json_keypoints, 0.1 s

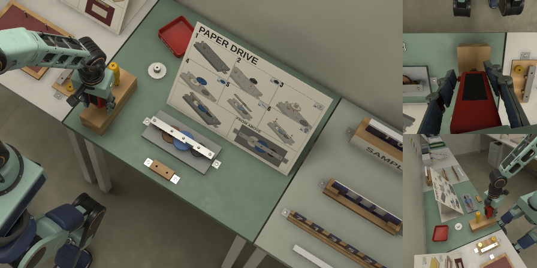R 340 -99 124, -1 0 -100, -24 97 0, 56. Base. Camera -175 -644 1746, 34 15 -93, 52 -85 6
{"arm": {"points": [341.4, -99.5, 244.5, 349.5, -136.1, 124.3, 331.3, -62.7, 124.6]}, "base": [0.0, 0.0, 0.000]}

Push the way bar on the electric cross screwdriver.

{"arm": {"points": [341.9, -98.6, 244.4, 349.4, -132.9, 124.3, 332.3, -63.9, 124.6]}}
